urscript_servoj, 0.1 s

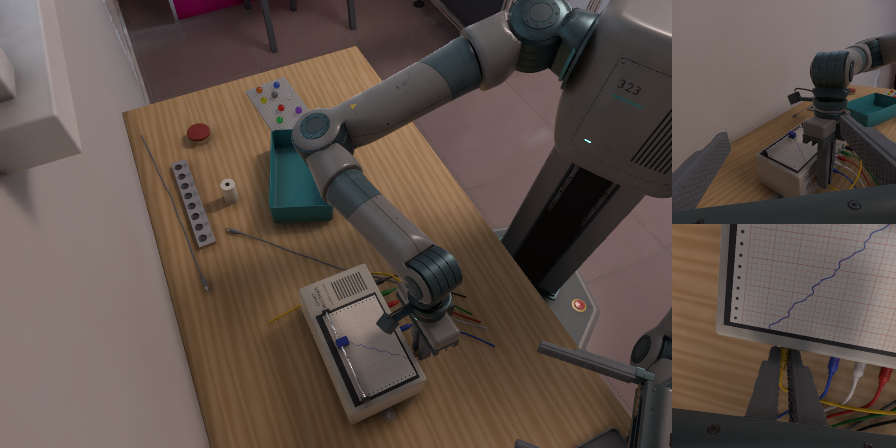R joints 67 38 -77 111 -108 87 101, 563 -137 59, 5 13 -99, -51 -85 -14, 10. L joints 34 1 6 108 79 -97 144, 615 33 288, 17 -97 -16, -98 -18 6, 128. Torso joints 693. Base. Camera 892 -102 948, -44 -32 -84, -57 82 -1
servoj([1.1730, 0.6569, -1.3413, 1.9339, -1.8815, 1.5209, 1.7653]) # right
rq_move(236) # right
servoj([0.5878, 0.0133, 0.1069, 1.8806, 1.3777, -1.6863, 2.5161]) # left
rq_move(0) # left
set_torso([0.693])
set_base([0.000, 0.000, 0.0000])

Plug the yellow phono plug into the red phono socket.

servoj([1.1773, 0.6585, -1.3406, 1.9118, -1.8923, 1.5181, 1.7473]) # right
rq_move(254) # right
servoj([0.5893, 0.0130, 0.1058, 1.8753, 1.3761, -1.6853, 2.5137]) # left
set_base([0.000, 0.000, 0.0001])
